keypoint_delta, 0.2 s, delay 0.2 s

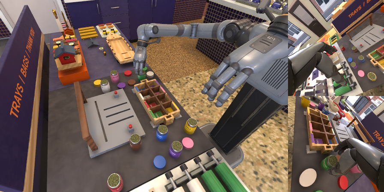R -11 531 728, 0 100 0, -31 0 -95, 62, tips 17 7 124, 27 85 125, 6 86 124, -13 40 67. L 215 244 267, 0 100 0, 91 0 43, 96, tips 17 13 122, 29 -106 123, 6 -107 125, -18 -107 121. Base. Camera 620, 0 73 69, 100 -1 0

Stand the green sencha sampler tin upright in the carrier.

R499517500495500488503500512t500506500i500494500m500493500r500500499 L500500500 B500500500
